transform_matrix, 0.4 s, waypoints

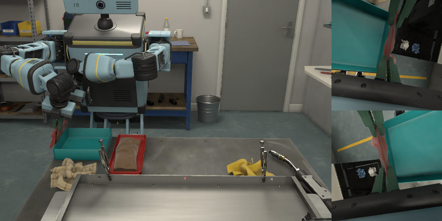R 458 -131 125, -34 -25 -91, -3 97 -26, 7. L 364 -134 126, 38 -23 -89, 2 -97 25, 4. Base. Camera 1644 324 659, -93 -3 -36, -3 100 1
right matrix: -0.940 -0.032 -0.339 0.458 0.059 0.966 -0.253 -0.131 0.336 -0.258 -0.906 0.125; gripper: 0.007
left matrix: 0.923 0.018 0.384 0.364 0.114 -0.967 -0.228 -0.134 0.367 0.255 -0.894 0.126; gripper: 0.004
base: 0.000 0.000 0.000

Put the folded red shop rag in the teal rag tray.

right matrix: -0.945 -0.032 -0.327 0.457 0.111 0.906 -0.409 -0.039 0.309 -0.423 -0.852 0.078; gripper: 0.005
left matrix: 0.922 0.014 0.388 0.363 0.178 -0.904 -0.389 -0.041 0.345 0.427 -0.836 0.078; gripper: 0.000
